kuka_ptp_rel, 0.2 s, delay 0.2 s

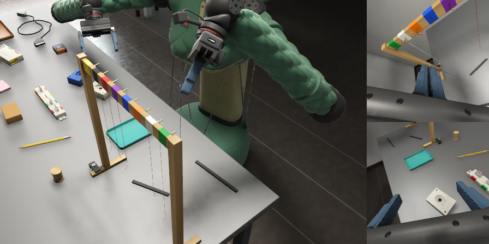R joints 61 57 -45 141 -105 63 20, 586 -102 956, 45 68 -58, 84 -53 4, 110. L joints 75 60 -32 105 -123 95 -26, 805 511 1181, 78 10 -62, -46 -58 -67, 5. Torso joints 451. Camera 1305 927 1658, -57 -48 -66, -64 77 -1

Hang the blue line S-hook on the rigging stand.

L: PTP_REL {A1 0.06, A2 -2.89, A3 -0.38, A4 -1.41, A5 -3.43, A6 -0.37, A7 6.80}
L: GRIP(5.8)
